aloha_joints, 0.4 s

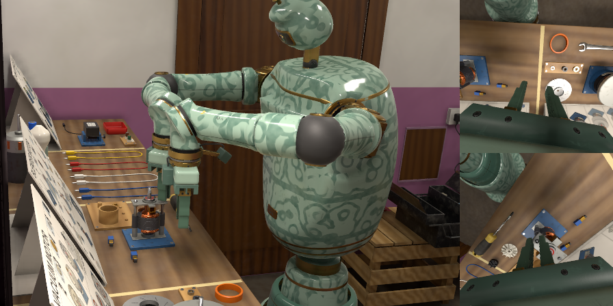R joints 97 14 -88 98 123 -112 157, 449 -3 118, 0 0 -100, 58 81 0, 13. L joints 115 49 -104 111 130 -102 81, 471 229 155, 0 1 -100, 19 98 1, 38. Torso joints 278. Base. Camera 829 1399 682, -35 -89 -30, -94 34 7
[2.013, 0.858, -1.820, 1.930, 2.272, -1.785, 1.410, 0.34, 1.689, 0.238, -1.537, 1.715, 2.153, -1.954, 2.737, 0.11, 0.278, 0.000, 0.000, 0.000]

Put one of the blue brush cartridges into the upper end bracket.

[1.810, 0.672, -1.717, 1.793, 2.133, -1.762, 0.891, 0.31, 1.780, 0.375, -1.496, 1.811, 2.290, -2.022, 2.703, 0.19, 0.278, 0.000, 0.000, 0.000]
